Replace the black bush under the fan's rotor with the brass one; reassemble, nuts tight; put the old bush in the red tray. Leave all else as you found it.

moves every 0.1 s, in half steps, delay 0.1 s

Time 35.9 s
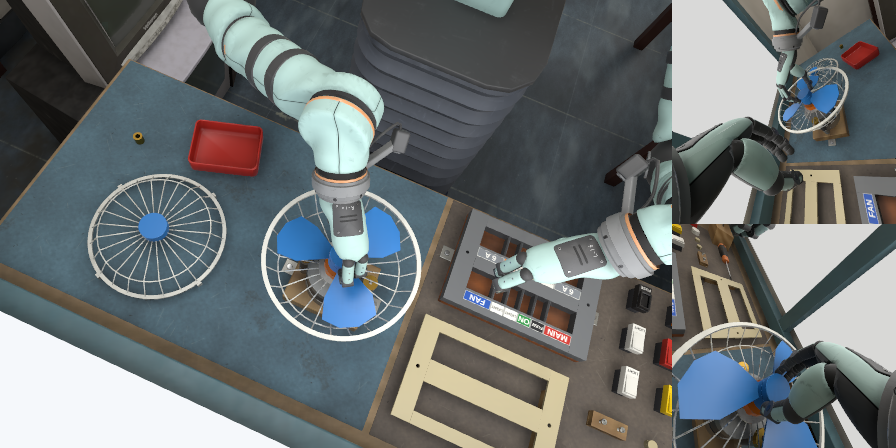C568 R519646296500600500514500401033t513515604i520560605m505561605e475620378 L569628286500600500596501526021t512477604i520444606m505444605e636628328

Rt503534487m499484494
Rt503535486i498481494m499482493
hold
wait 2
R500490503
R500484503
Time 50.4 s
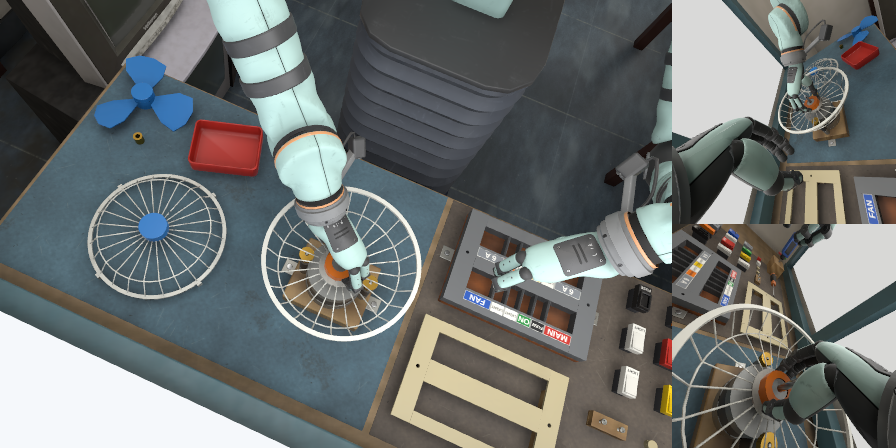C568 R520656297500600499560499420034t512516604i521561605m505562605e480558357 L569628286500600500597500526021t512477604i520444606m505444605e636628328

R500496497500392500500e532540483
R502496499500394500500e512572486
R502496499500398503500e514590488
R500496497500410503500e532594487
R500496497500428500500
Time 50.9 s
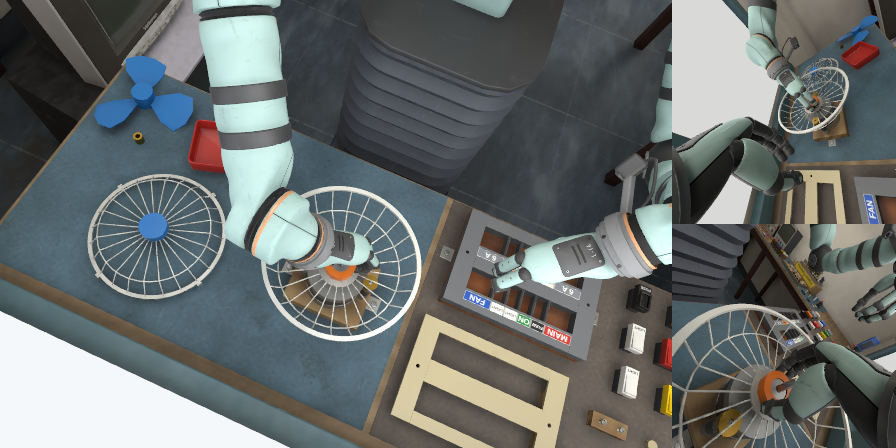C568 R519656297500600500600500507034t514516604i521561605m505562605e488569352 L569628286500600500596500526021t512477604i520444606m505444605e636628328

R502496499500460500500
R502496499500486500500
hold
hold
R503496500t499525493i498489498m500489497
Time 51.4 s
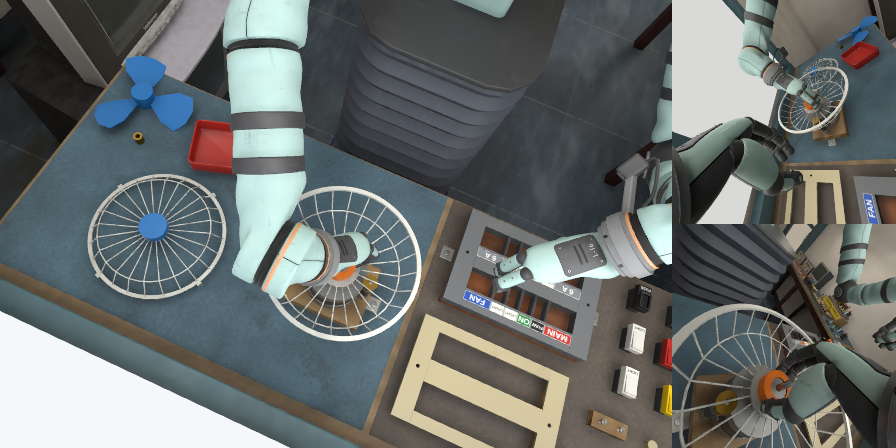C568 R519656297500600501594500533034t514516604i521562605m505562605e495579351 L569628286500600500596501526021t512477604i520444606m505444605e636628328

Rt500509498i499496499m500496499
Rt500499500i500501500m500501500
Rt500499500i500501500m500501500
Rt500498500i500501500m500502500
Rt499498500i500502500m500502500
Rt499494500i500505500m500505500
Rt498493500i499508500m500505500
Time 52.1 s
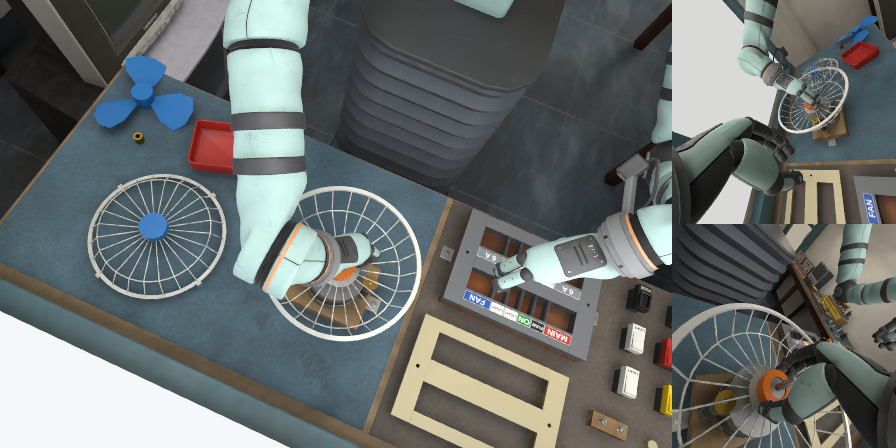C568 R519656296500600500595500533040t515513604i521565605m505565605e495579351 L569628286499600500596501526021t512477604i520444606m505444605e636628328

Rt499496500i499506500
Rt499499500i499501500
Rt499501500
hold
R500498503498506501500e490504502
R500498503498530501500t500501500
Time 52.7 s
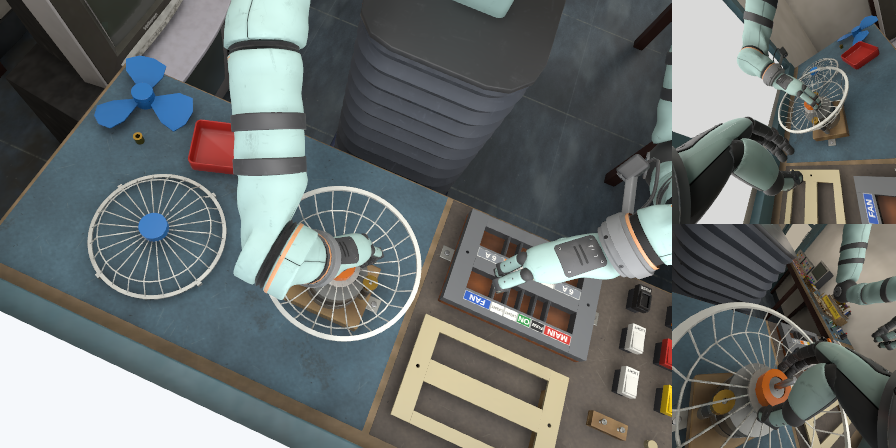C568 R519656296500600500595500532049t513508604i520570605m506570605e495579351 L569628286499600500596501526021t512477604i520444606m505444605e636628328

R498496504500558500500
R499494506499584498500
R501494504499600498500
R501494504499604498500
R500496503500606500500
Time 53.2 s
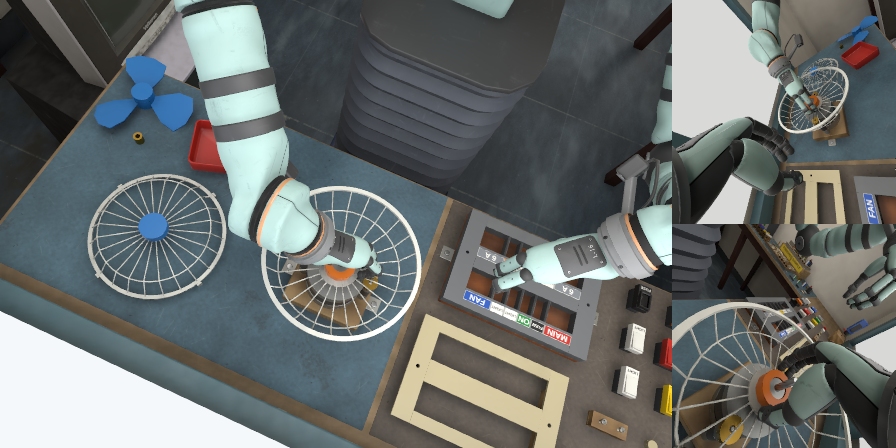C568 R519656296499600500596501473049t513509604i520570605m505570605e480568356 L569628286499600500597501526021t512477604i520444606m505444605e636628328

R501496502500606500500
R500496500500606500500
R500498500498606501500
R497498500498606501500e576472479
R497496500498606501500e550498485
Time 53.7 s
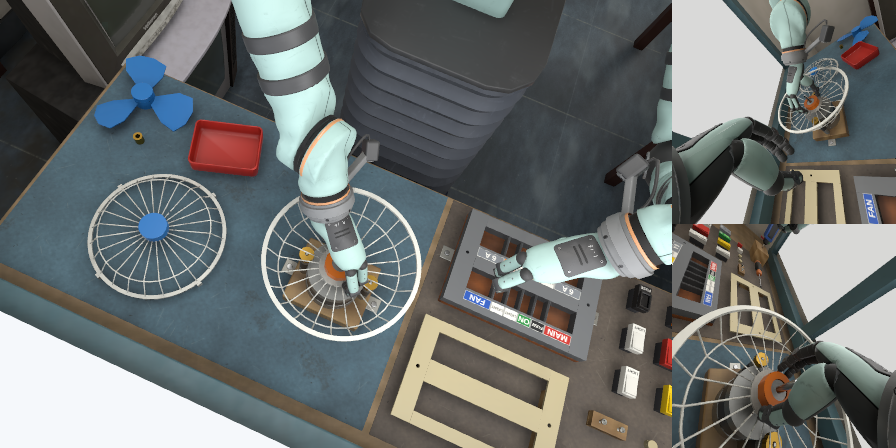C568 R520656297501600501529501404049t513509604i520570605m505570605e489552354 L569628286500600500596500526021t512477604i520444606m505444605e636628328

R498496501500604503500e521526488
R501500504501604502500e508550487
R500498503501606502500e526550484
R501500502501606502500e546550482
R506498501500602500500t500503500i500497500m500497500e556548483
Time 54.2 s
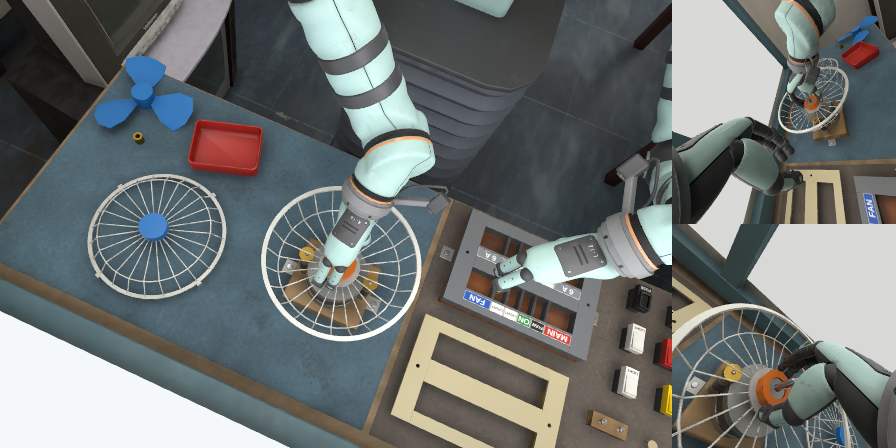C568 R519655297501600500435501424049t513509604i520570605m505570605e497558351 L569628286500600500596500526021t512477604i520444606m505444605e636628328

R506496501498590501500t500505500i500495500m500495500
R504498502498574501500t500505500i500495500m500495500
R501498502500542500500t500505500i500495500m500495500
R500498503500514500500t500504500i499500500m500497500
Rt500504500i500501500m500499500
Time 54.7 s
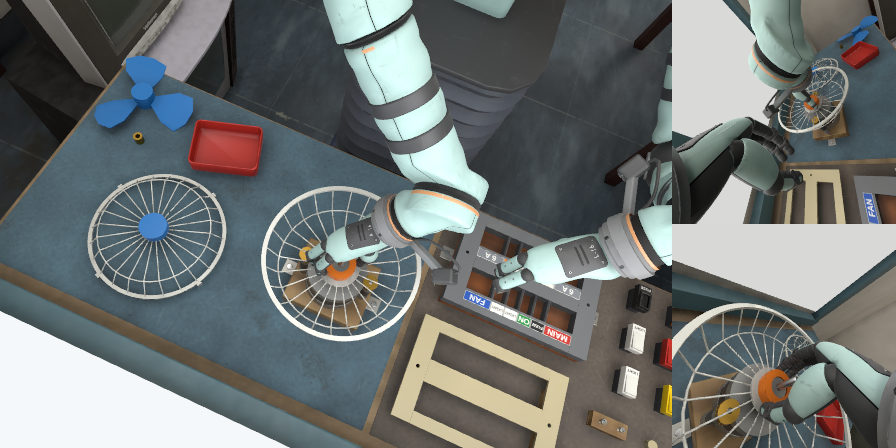C568 R519656296500600500401500487040t513514604i520566606m506566606e508567348 L569628286499600500596501526021t512477604i520444606m505444605e636628328

R500496503500494500500t500505499i500496499m500497499
R501496502500468500500t501518496i499489498m499490497
R500498503500440500500t502529491i498484497m499484495
R498496501499418498500t502531489i498482496m499483494
R498496501499402498500t502532489i499482496m500483494
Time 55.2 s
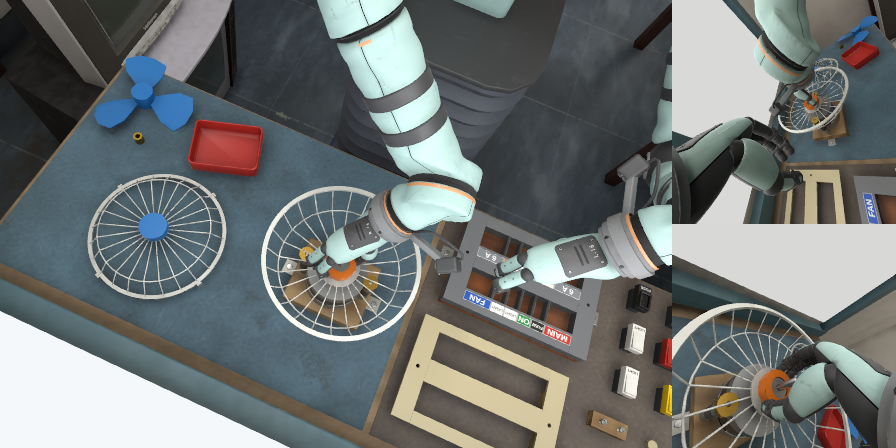C568 R519656296500600500406500466035t513516604i520564605m505564605e505564349 L569628286499600500596501526021t512477604i520444606m505444605e636628328

R500496503500394500500
R500496503500394500500
R500496503502394499500
R500496503502394499500e435496529
R498496501499394498500
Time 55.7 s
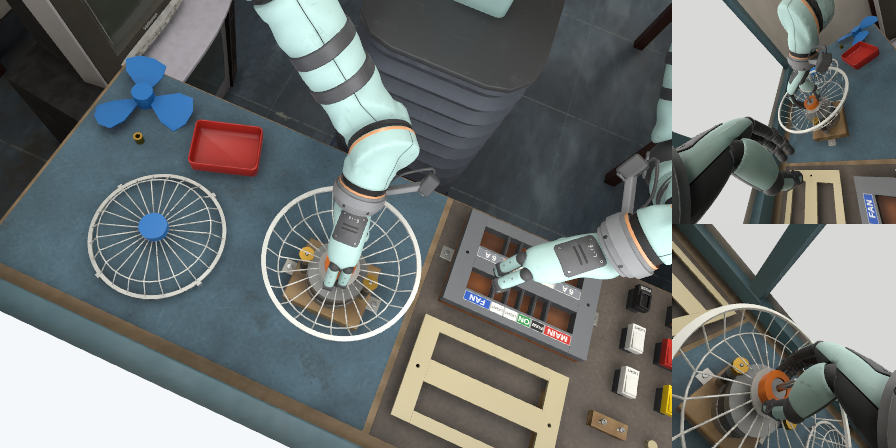C568 R519656297499600501475501403035t512516604i520563605m506564605e484561355 L569628286499600500596501526021t512477604i520444606m505444605e636628328

R498498501499394498500
R500498500499394498500t504533488m499484495
R500496500499394498500e551482479
R502496499499394498500e546512478
R503496498500394500500e523546484
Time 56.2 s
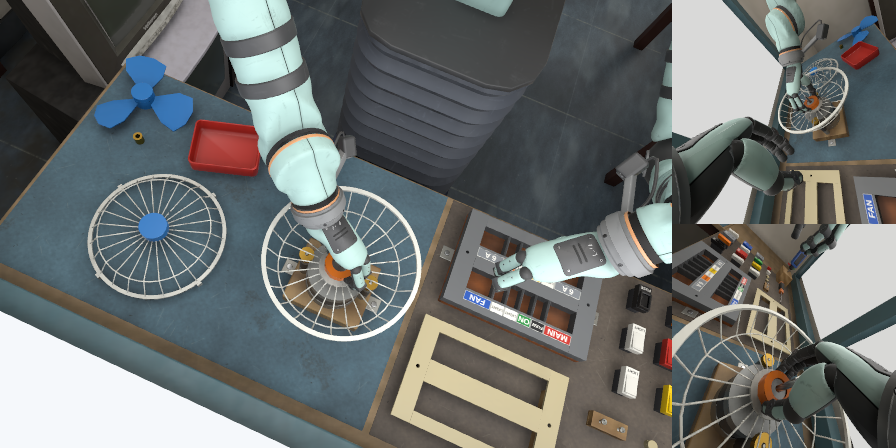C568 R519656297500600499568499427035t513516604i520563605m506563605e483556356 L569628286500600500597500526021t512477604i520444606m505444605e636628328

R503496500500394500500e510576486
R501496502500396500500e518592487
R500496500500410500500e537592486
R500498500498428501500
R500498500498460501500
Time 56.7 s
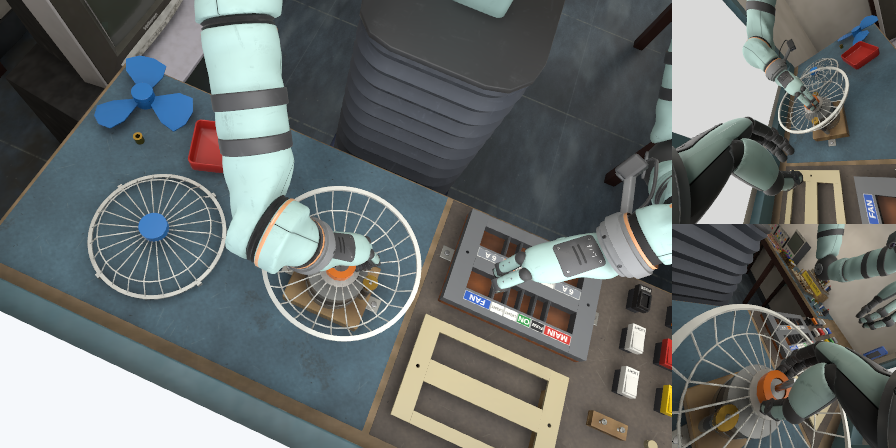C568 R519655297500600500599500515035t514515605i520562605m506562605e489573352 L569628286500600500596500526021t512477604i520444606m505444605e636628328

R501496502500488500500
hold
hold
Rt500526492i499488497m499489496
Rt500509498i500496499m500496499
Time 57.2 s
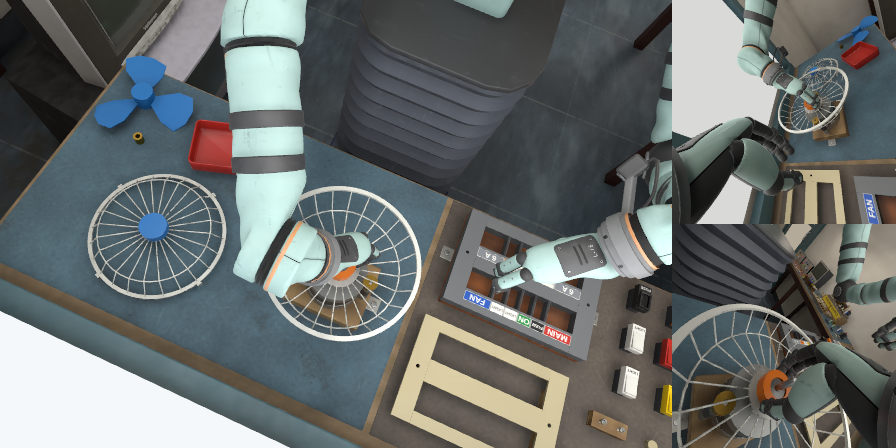C568 R519655297500600500595500532035t515515604i520563605m506562605e495579351 L569628286500600500596500526021t512477604i520444606m505444605e636628328

Rt500499500i500501500m500501500
Rt500499500i500501500m500501500
R501496502t500498500i500502500m500501500
Rt500498500i500502500m500502500
Rt499494500i500505500m500505500
Ri499505500m500506500
Rt498497500i499503500m499504500
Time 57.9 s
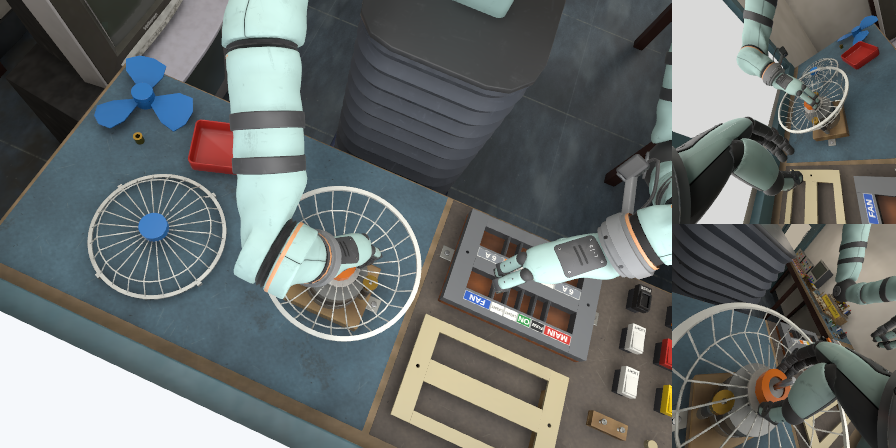C568 R519655296500600500595500532043t515511604i521567605m506566605e495579351 L569628286499600500596501526021t512477604i520444606m505444605e636628328

hold
Rt499501500
Rt499501500
R498498504500504500500e492508503
R498498504500528500500e461488510
R499498506500558500500
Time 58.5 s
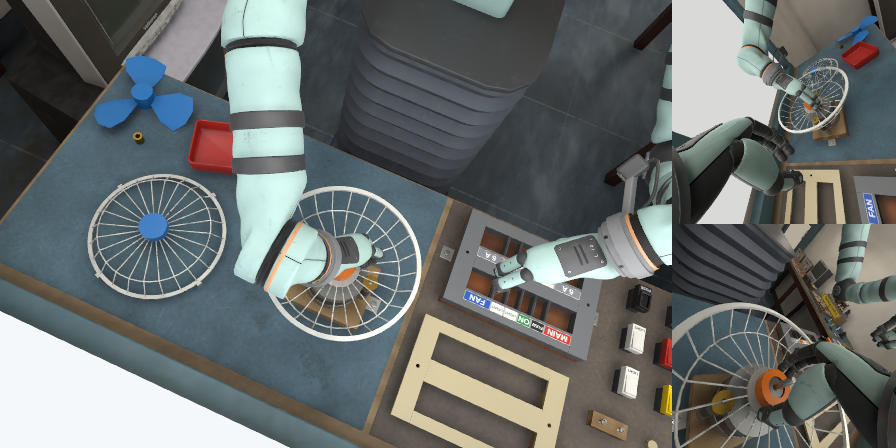C568 R519655296500600500595500531049t513509604i520570605m505570605e494579351 L569628286499600500596501526021t512477604i520444606m505444605e636628328

R499494506500584500500
R501494504497600500500
R501496504497606500500
R502496503499606498500
R503496500500604497500
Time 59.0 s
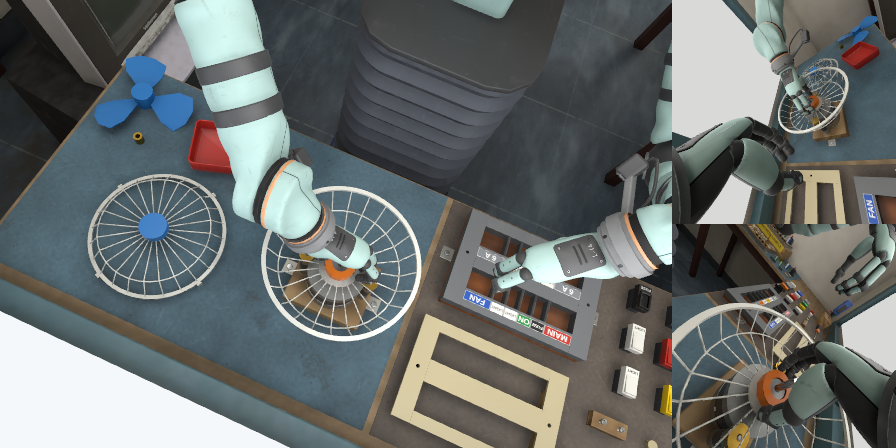C568 R519656296499600500589501454049t513509604i520570605m505570605e478564357 L569628286500600500596500526021t512477604i520444606m505444605e636628328

R500496500500606500500
R498498501501606502500e586448477
R497496500498606501500e581470480 Le497500502
R497496500497606502500e563492483
R497498502500606503500e534520486
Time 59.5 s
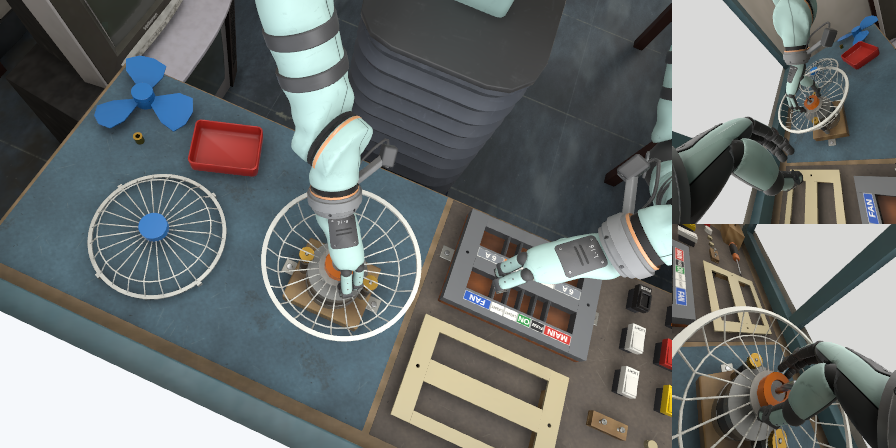C568 R520655296501600500510500400049t513509604i520570605m505570605e493550354 L569628286499600500596501526021t512477604i520444606m505444605e636628328

R500498503501606502500e512544486
R501502504501606502500e517554486
R501498502501604502500e533554484
R504496502500602500500t500503500i500497500m500497500e546550485
R505498504500592500500t500505500i500495500m500495500
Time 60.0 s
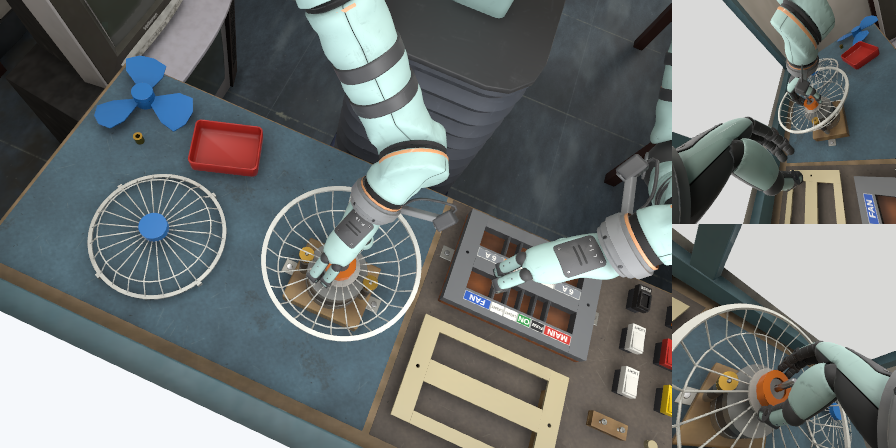C568 R519655296500600500421500438049t513509604i520570605m505570605e500560350 L569628286500600500597500526021t512477604i520444606m505444605e636628328

R504498502500574500500t500505500
R501498502500542500500t500505500i500495500m500495500
Rt500504500i500495500m500499500
Rt500504500i500501500
R500496503500494500500t500506499i500498500m500496499
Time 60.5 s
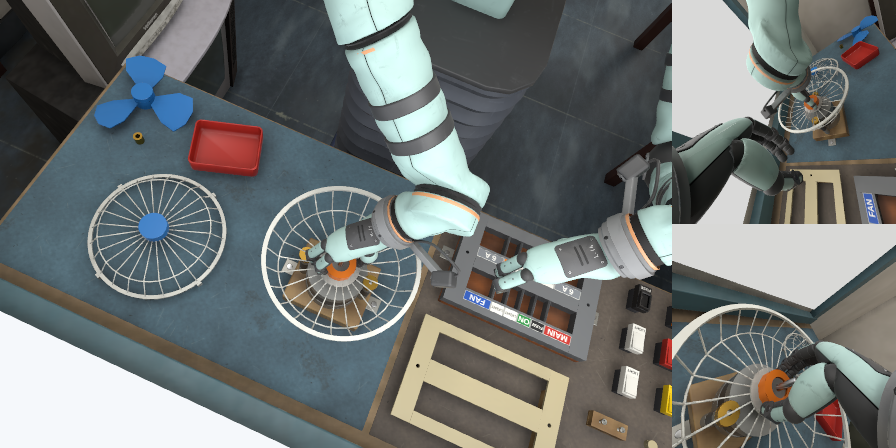C568 R519655296500600500401500488039t513514605i520565605m505566606e509567348 L569628286499600500597501526021t512477604i520444606m505444605e636628328

R500496503500470500500t501518496i499491498m500490497
R500498503500440500500t502529491i498484497m500484495
R498498501499416498500t503531489i498483496m500483494
R498496501499402498500t503532489i499482496m500482495
R498496501500396500500
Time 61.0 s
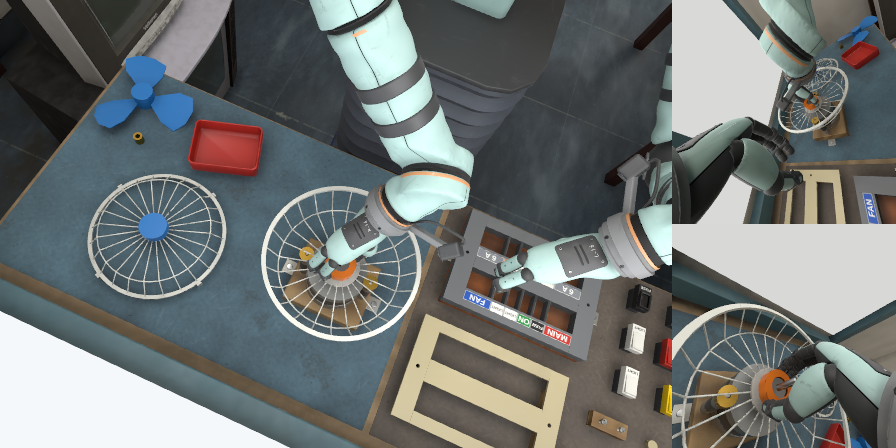C568 R519656296500600500413500450035t512516604i519563605m505565605e501562349 L569628286499600500597501526021t512477604i520444606m505444605e636628328

R498496501500394500500e418492526
R500496500499394498500t504533488
R501498502499394498500e436496527
R501498502500394500500
R500498500500394500500
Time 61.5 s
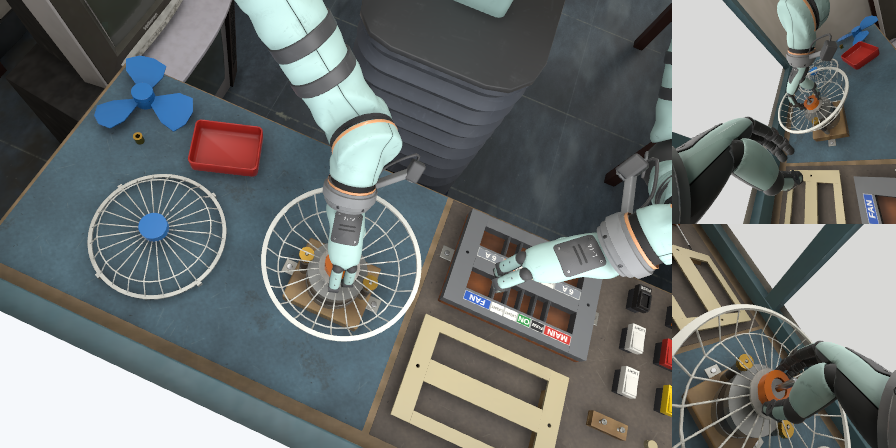C568 R519655297500600500495500400035t512516605i521562605m505564605e481560356 L569628286500600500596500526021t512477604i520444606m505444605e636628328

R500496500499394498500
R502496499499396498500
R503496498500396500500e544512479
R504496499500394500500e522548482
R503496500500394500500t505535487i497485496m499486495e510576486
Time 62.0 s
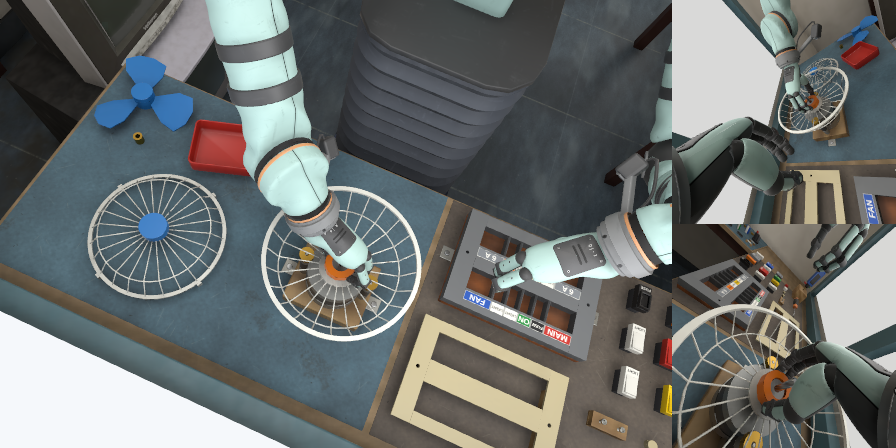C568 R519655297500600499582499442035t512515605i521561605m505563605e485557355 L569628286500600500596500526021t512477604i520444606m505444605e635628328

R503496500501398502500e520592486
R501496502501410502500
R501498502500428500500
R503498500500460500500
R504496502500488500500
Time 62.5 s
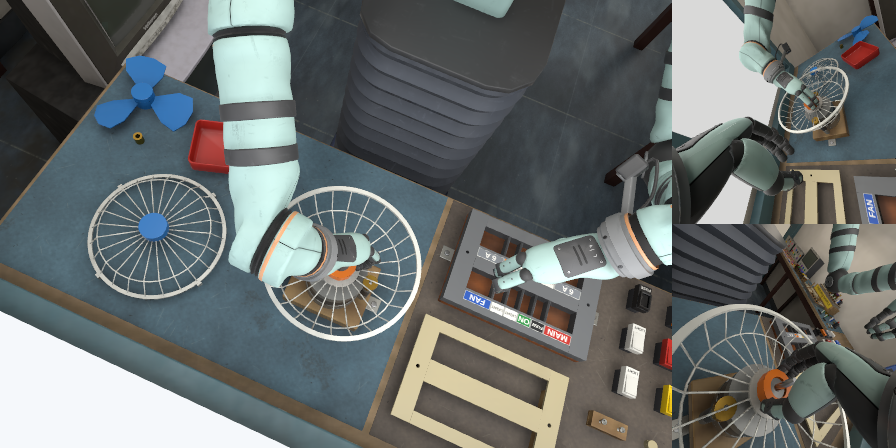C568 R519655296500600500596500527034t515516604i520563605m504563605e493576351 L569628286500600500596500526021t512477604i520444606m505444605e635628329

Rt501533488m501486495
hold
Rt500526492i499487497m501489497
R502496503t500509498i499496499m500496499
Rt500499500i500501500m499500500
Rt500499500i500501500m499501500
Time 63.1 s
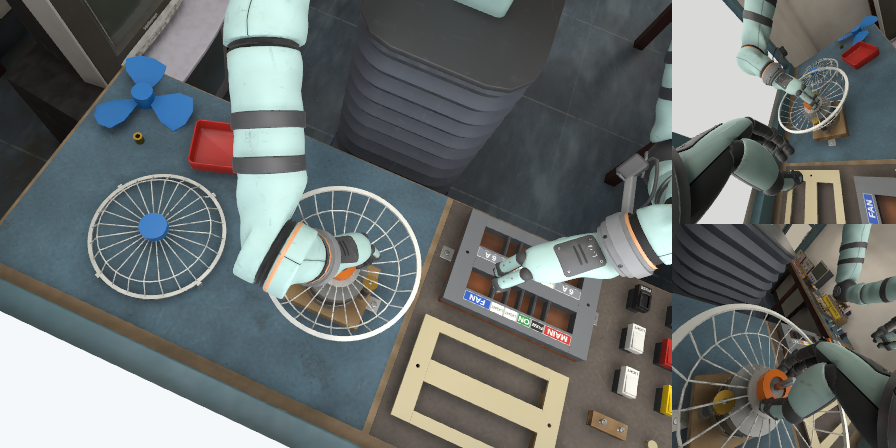C568 R519655296500600500595500532035t516515604i520563605m505563605e495578351 L569628286500600500596500526021t512477604i520444606m505444605e635628328

Rt500499500i500502500m500502500
Rt500499500i500503500m500503500
Rt499495500i500506500m500506500
Rt498494500m501505500
Rt497496500i500503500m501503500
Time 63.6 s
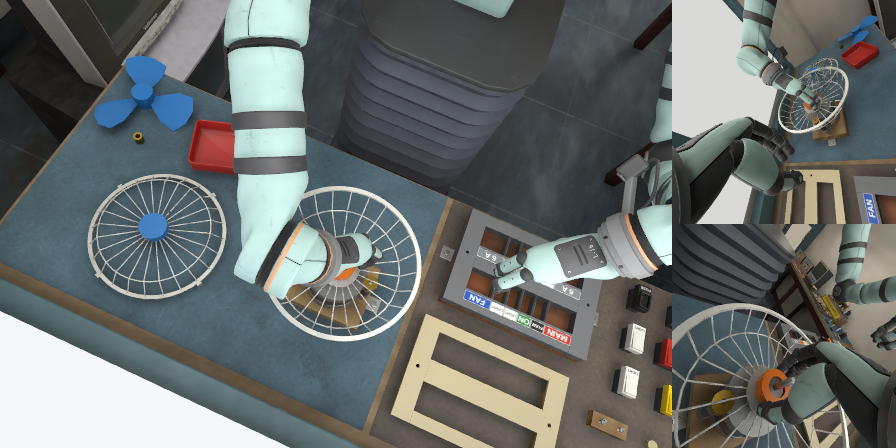C568 R519655296500600500595500532045t516510605i520568605m504568605e495579351 L569628286499600500596501526021t512477604i520444606m505444605e635628328

Rt498499500
hold
Rt499501500
R498498504500504500500e491508504
R498498504500530500500e464482508
R498498504500560500500
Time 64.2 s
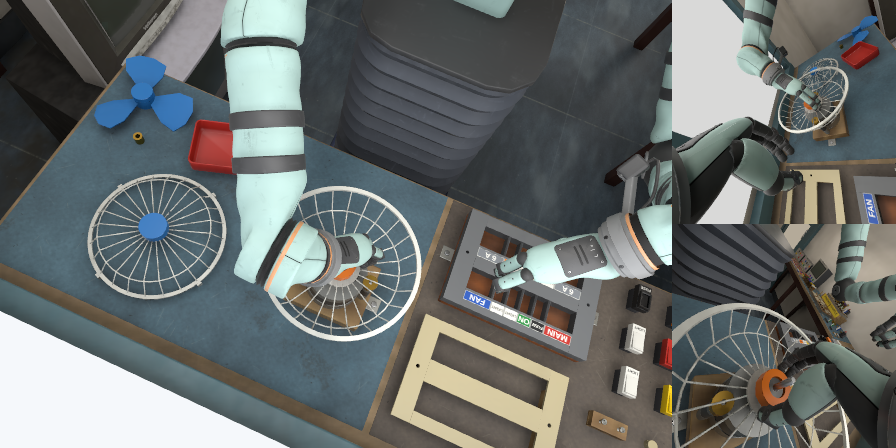C568 R519655296500600500595500531049t513508604i520570605m505569605e494579351 L569628286499600500596501526021t512477604i520444606m505444605e635628328

R499494506497584500500
R501494504497598500500
R501494504499604498500
R500496503500606500500
R500498500500606500500
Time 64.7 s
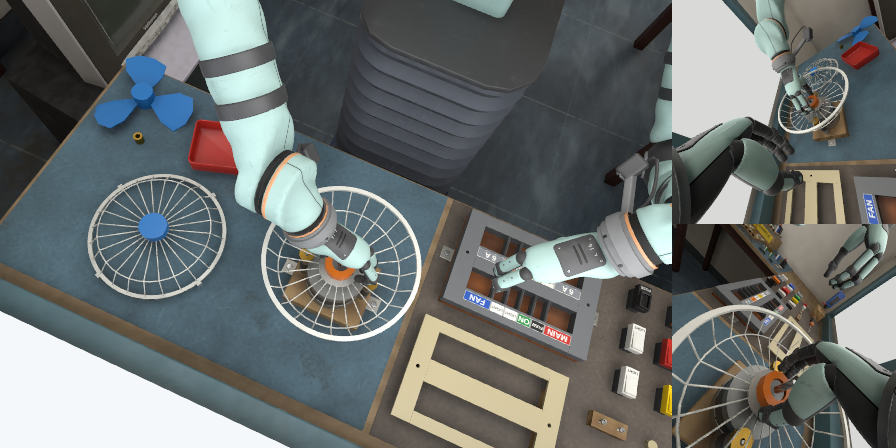C568 R519655297500600500584500446049t513508604i520570605m505569605e479563356 L569628286500600500596500526021t512477604i520444606m505444605e636628328

R500498500500606500500
R498496501498606501500
R498496501498606501500e570472481
R500496500498606501500e547502484 Le502496496
R500498500500606503500e524530486
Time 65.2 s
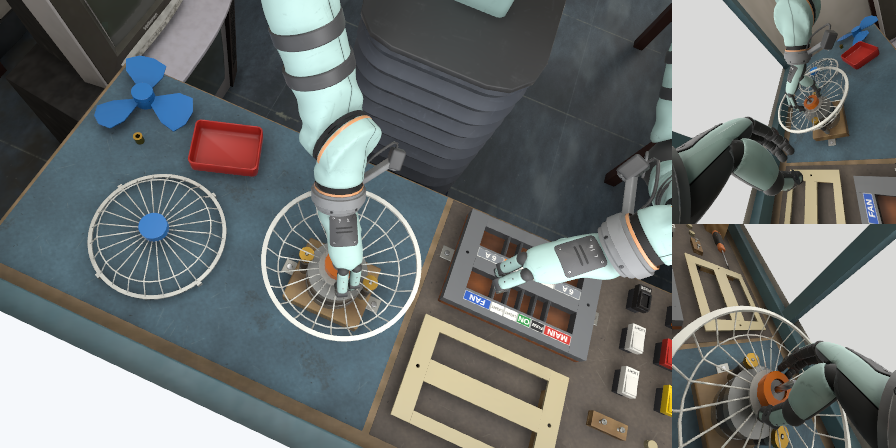C568 R519655296501600500499500400049t513508604i520570605m505569605e491551354 L569628286499600500596501526021t512477604i520444606m505444605e635628328

R498500504501604502500e523542484
R500498503501604502500
R503498500498606501500e549544483
R506496501498604501500t500503500i500497500m501497500e536562485
R502498503501590502500t500505500i500495500m501495500
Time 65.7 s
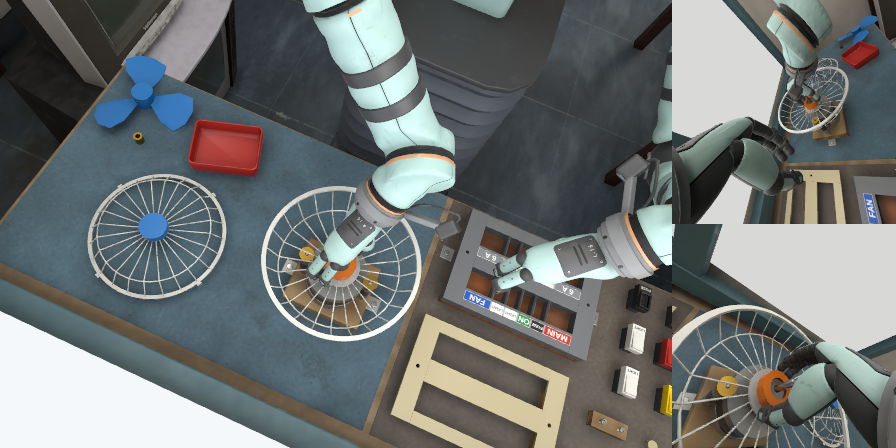C568 R519655296501600500415500447049t513509604i520570605m505569605e501559350 L569628286500600500597500526021t512477604i520444606m505444605e636628328

R500498503500572500500t500505500i500495500
R500496503500542500500t500505500i500495500m500495500
Rt500504500i500495500m499500500
R500498503t500499500i500499500m500499500
R500498503498494501500t501512498i499494499m500493498
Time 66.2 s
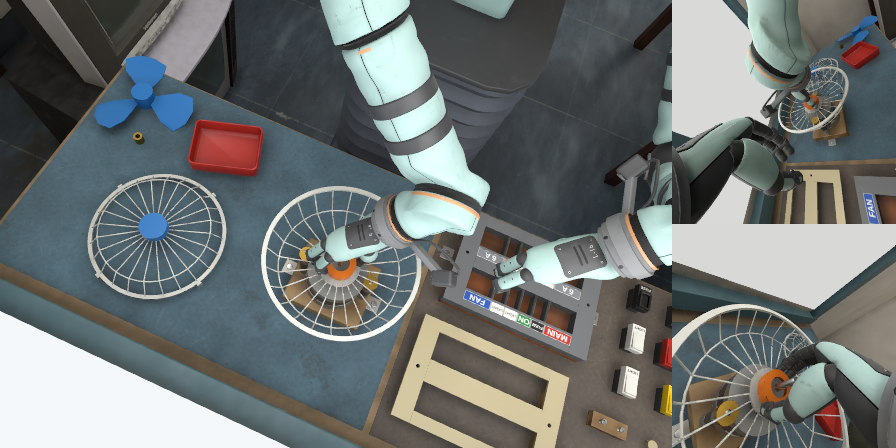C568 R519655297500600501401500488039t513513605i520564606m505566606e508567348 L569628286500600500597501526021t512477604i520444606m505444605e636628328

R500498503500470500500t502524494i498489497m500487496
R498498501500442500500i499488497
R500496500499416498500t502524494i499487498m499487497
R500496500499400498500t502526493i499486498m500487497
R498496501500396500500t503529491i498485497m500485496
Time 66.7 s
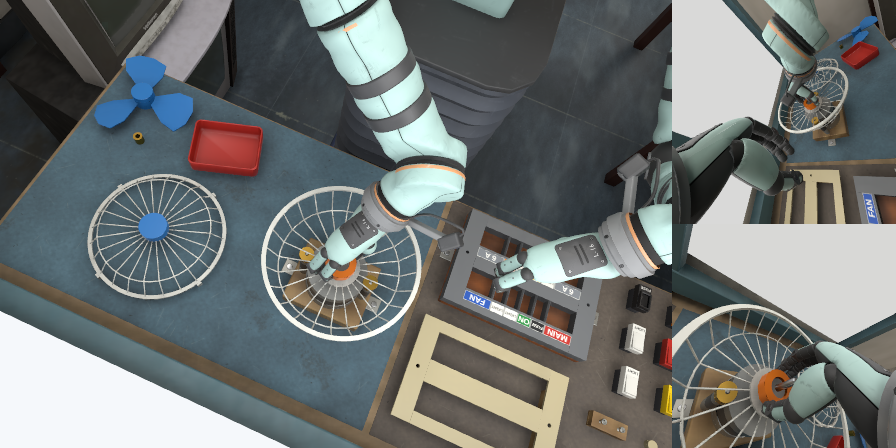C568 R519655296500600500419500442035t512515604i520563605m505564605e500563349 L569628286499600500597501526021t512477604i520444606m505444605e636628328

R501496502500396500500t504532489i498484496m500484495
R501498502499394498500t504533488i498483495e423498529
R501496502500394497500
R501496502502394499500
R501498502500394500500e493478507
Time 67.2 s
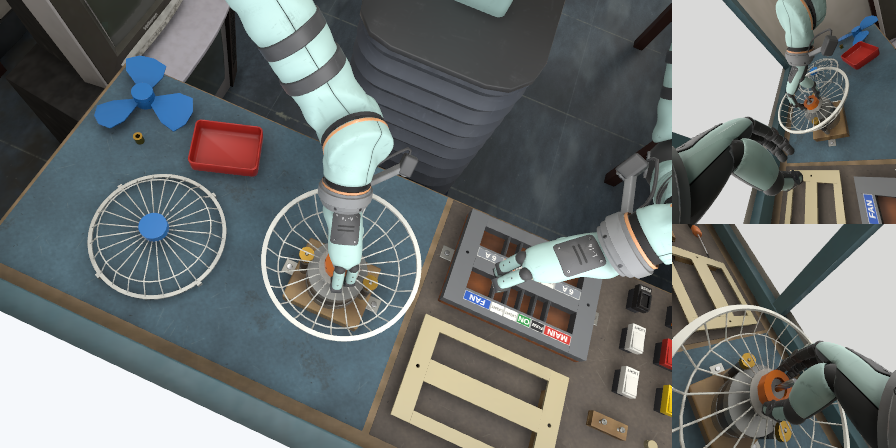C568 R519655297500600501495501400034t512515604i520562605m505563605e480560356 L569628286500600500596500526021t512477604i520444606m505444605e636628328

R501498502499394498500
R502496499499394498500
R503496498500396500500e546512478
R504496499500396500500e519548485
R503496500500394500500e510576486
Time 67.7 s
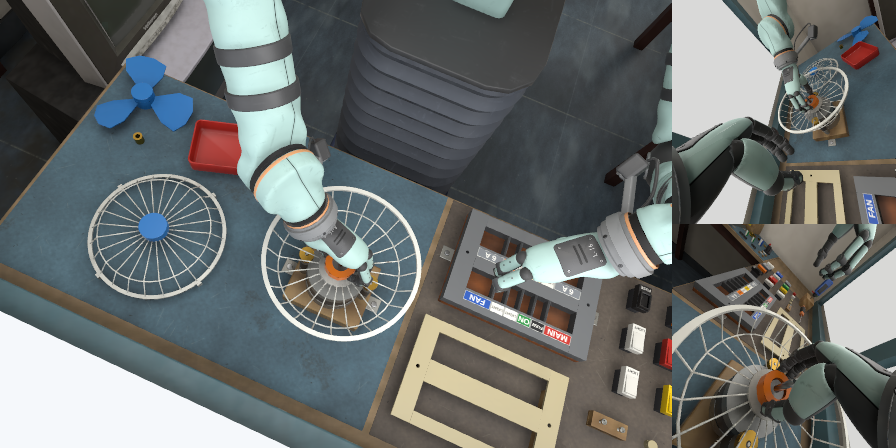C568 R519655296500600500587500451034t513514604i520561605m505561605e485557355 L569628286500600500597500526021t512477604i520444606m505444605e636628328

R503496500500396500500e518592487
R501496502501410502500
R501496502500430503500e550578485
R503496500498460501500
hold
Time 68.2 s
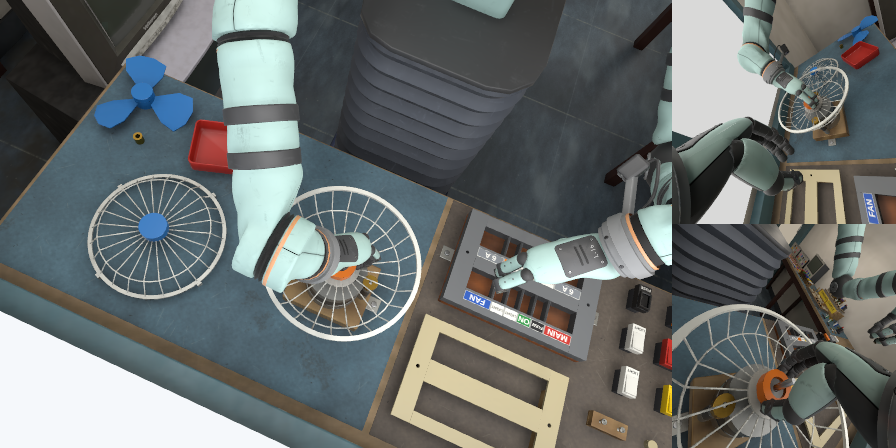C568 R519655296499600500595501530034t514515604i520562605m505562605e492576351 L569628286499600500596501526021t512477604i520444606m505444605e636628328

hold
hold
R501496502500500500500t501526492i499488497m500489496
Rt500509499i499496499m500496499
Rt500499500i500501500m500501500
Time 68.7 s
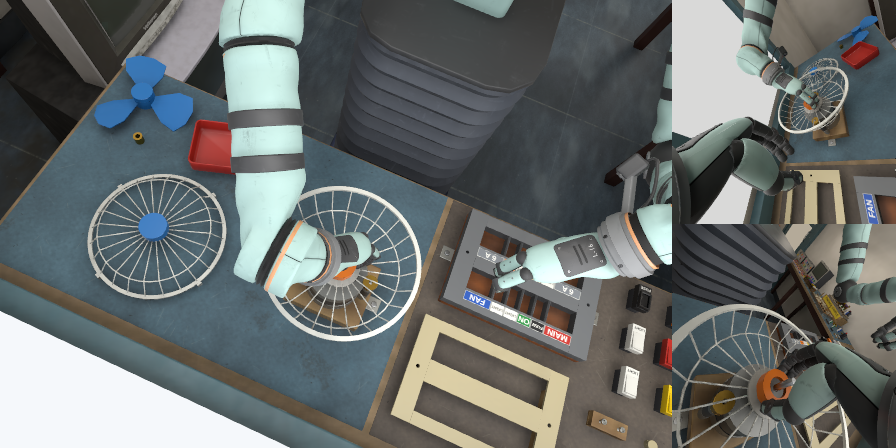C568 R519655296500600500595500532035t514515604i520562605m505562605e494579351 L569628286500600500596500526021t512477604i520444606m505444605e636628328

Rt500499500m500501500
Rt500498500i500501500m500502500
Rt500498500i500502500m500502500
Rt499494500i500506500m500505500
Rt499495500i500507500m500505500
Rt499497500i500505500
Rt499500500i500501500m501502500
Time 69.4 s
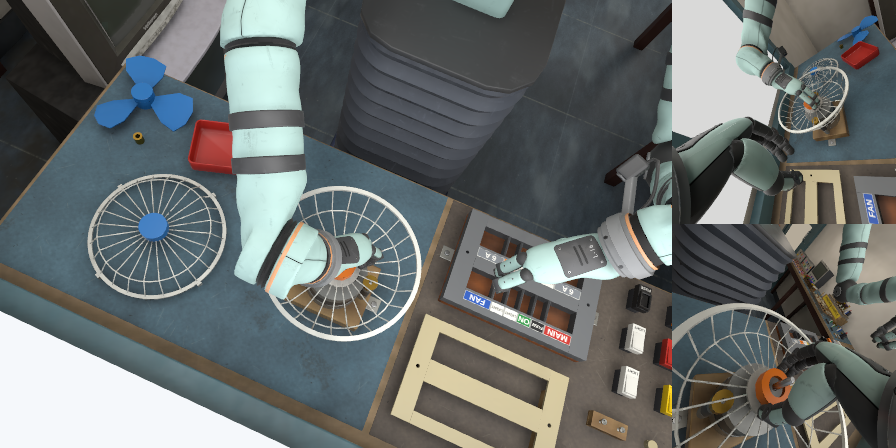C568 R519655296499600500595501532047t514509604i520569605m505568605e494579351 L569628286499600500596501526021t512477604i520444606m505444605e636628328

hold
hold
R499498506500504500500
R499498506500530500500
R501496504500560500500
R498494504499584498500
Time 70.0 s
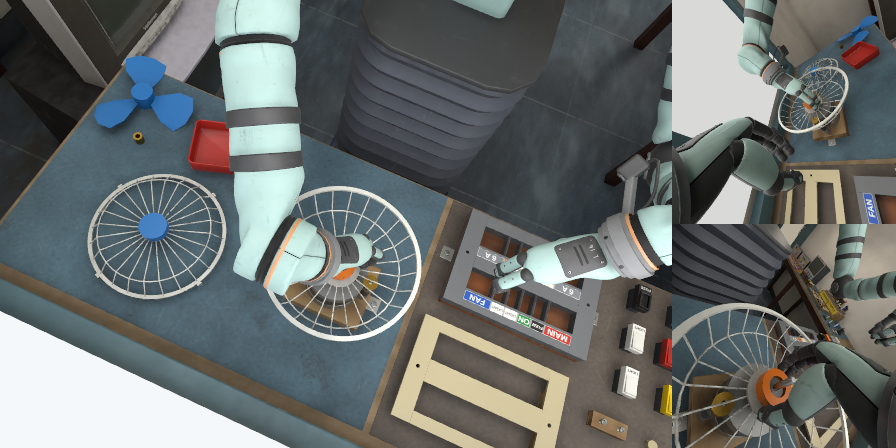C568 R519655296499600500597501523049t513508604i520570605m506569605e491577351 L569628286499600500597501526021t512477604i520444606m505444605e636628328

R498496504499598498500
R501496504499604498500
R502496503500606500500
R501496502500606500500
R500496500498606501500
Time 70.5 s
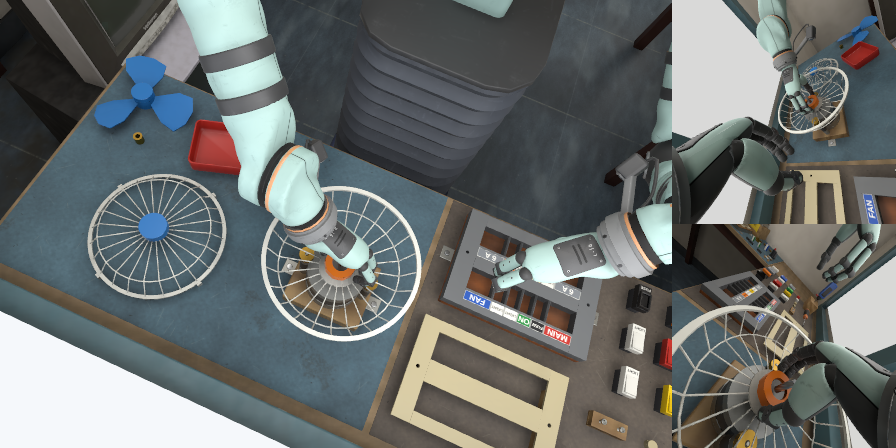C568 R520655297500600501578501438049t513508604i520570605m506570605e479560357 L569628286500600500596500526021t512477604i520444606m505444605e636628328

R500496500498606501500
R497496500498606501500e584468480
R497496500498606501500e556496483
R501498502500606503500e525524487
R501500504501604502500e510548486
